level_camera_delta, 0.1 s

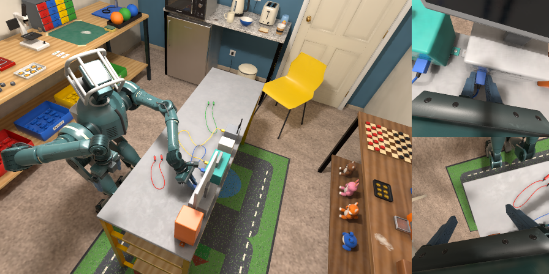R -307 899 584, 0 100 0, 38 0 93, 110. L 60 1111 706, 54 81 -23, -37 -1 -93, 22. Base. Camera 1160, 8 72 69, 99 -11 0

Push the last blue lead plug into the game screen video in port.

R500500500 L500500501500500500512 B500500500
